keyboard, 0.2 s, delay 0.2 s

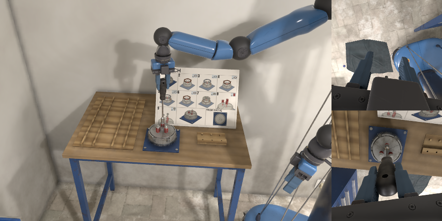R -8 630 1139, 0 100 0, 98 0 21, 31. L 437 776 707, -34 94 -1, 42 16 89, 50. Base. Camera 920, 1 56 83, 100 -1 0

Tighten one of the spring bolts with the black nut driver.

R> d2 s1 e25 x9
